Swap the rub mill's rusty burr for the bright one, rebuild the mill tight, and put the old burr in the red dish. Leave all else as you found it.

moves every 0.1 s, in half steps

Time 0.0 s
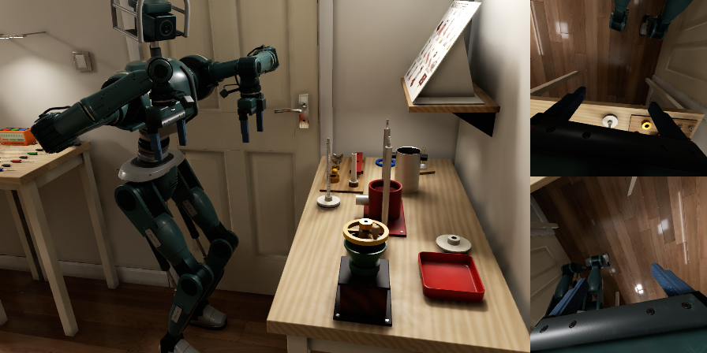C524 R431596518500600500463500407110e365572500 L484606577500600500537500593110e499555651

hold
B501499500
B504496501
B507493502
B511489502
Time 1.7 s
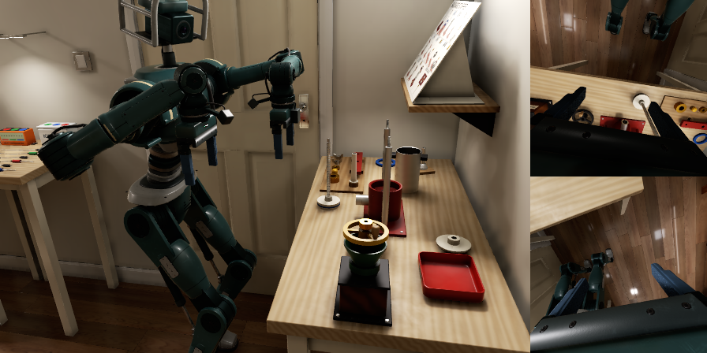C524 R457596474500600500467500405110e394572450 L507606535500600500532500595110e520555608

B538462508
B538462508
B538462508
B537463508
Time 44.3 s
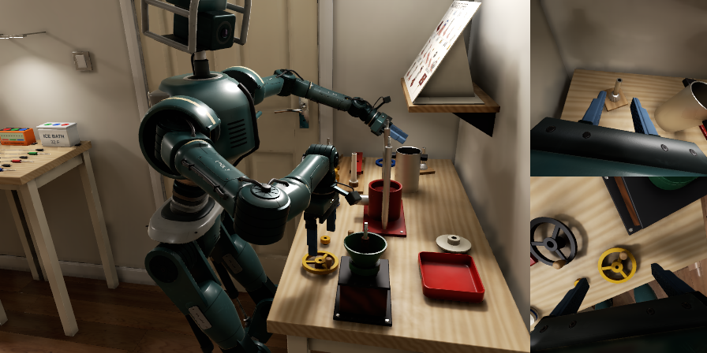C524 R527644470500600500451500413110e492586403 L626633624576553462456500410044e513576644

R525418455
R531426442e475456479
R535432434e474458480 Le496504501
R538438432
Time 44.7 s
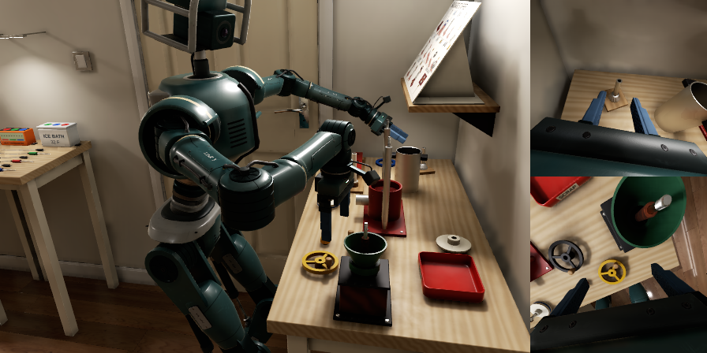C524 R534625456500600500451500413110e487576398 L625633624576553463456500410044e513576644

R538440432
R538438432
R537448430
R537466430
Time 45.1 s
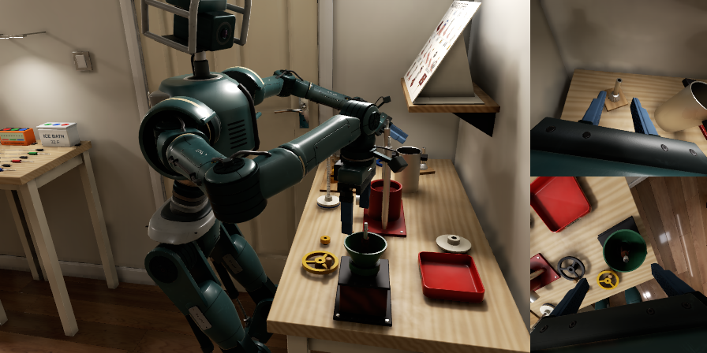C524 R541613441499600501451500413110e483571396 L625633624576553462456500410044e513577645

R529506447
R514556476499500498500
R503576495
R500564500
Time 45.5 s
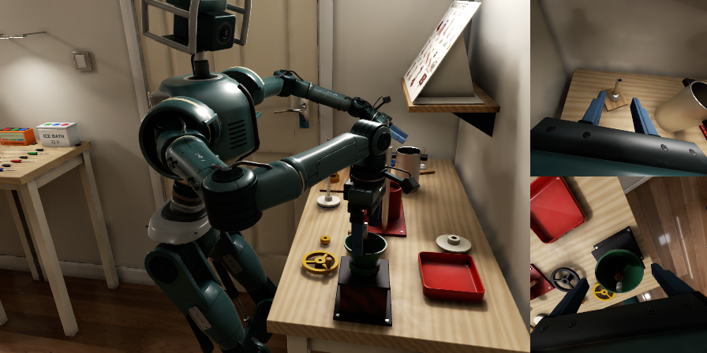C524 R544624436500600500451500413110e481575395 L626633624576553463456500410044e513577645

R498540501
hold
R501502502
hold
R500500500500500500460
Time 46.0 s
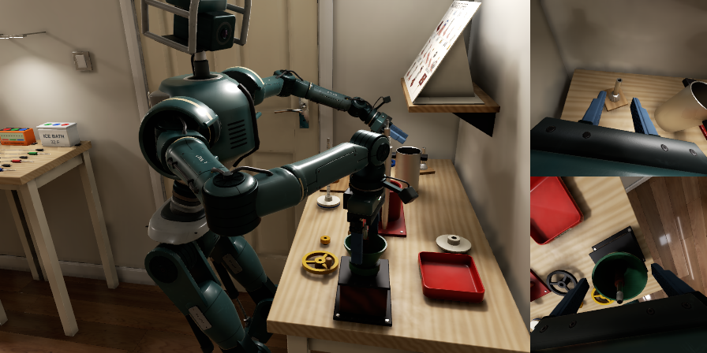C524 R544627436500600500451500413110e481577395 L626633624576553463456500410044e513577645

R500500500500500500460
R500500500500500500460
R500500500500500500460
R500500500500500500460
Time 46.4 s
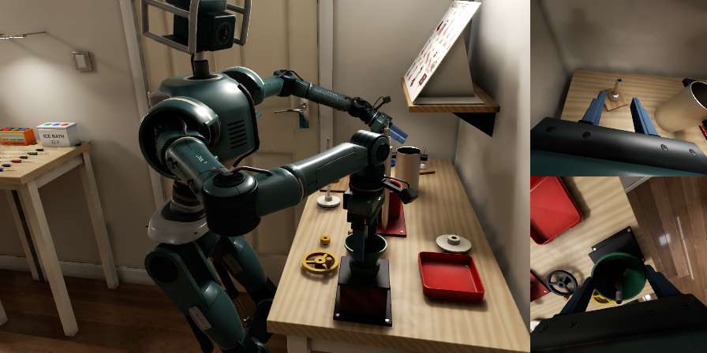C524 R544627436500600500451500413087e481577395 L625633624576553462456500410044e513577645

R501500502500500500490
R501500502500500500490
R501500502500500500490
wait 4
R501474502
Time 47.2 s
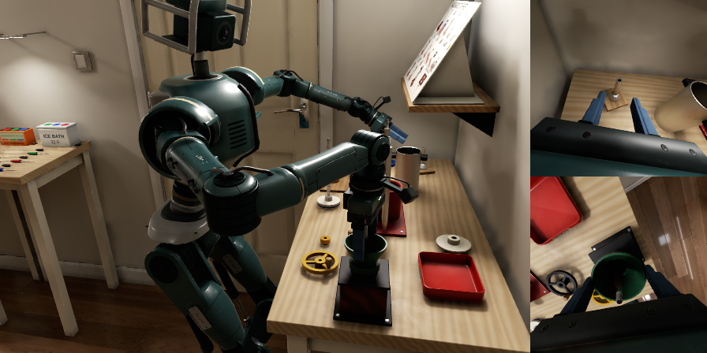C524 R544627436500600500451499413086e481577395 L625633624576553463456500410044e513577645

R501446502
R500418500
R499406498e505456503
R500398500
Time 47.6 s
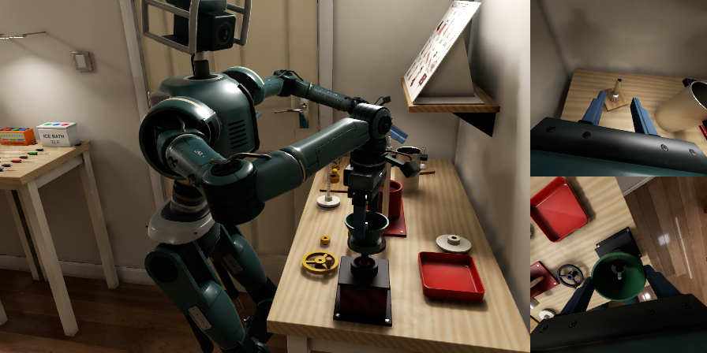C524 R544612436500600500451500413086e482570396 L626633624576553463456500410044e513577645

R496404501e504452505
R468434502e485458497
R440470504
R420508505
